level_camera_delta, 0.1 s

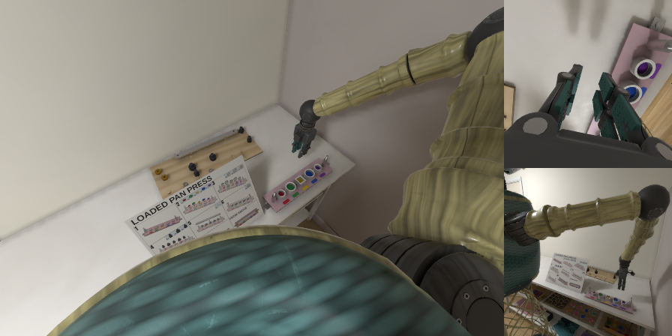R 227 756 645, 0 100 0, 60 0 -80, 28. Base. Head -20 54. Camera 854, 0 81 58, 100 0 0

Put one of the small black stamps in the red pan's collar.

R453499527500500500497 B500500500 E500500
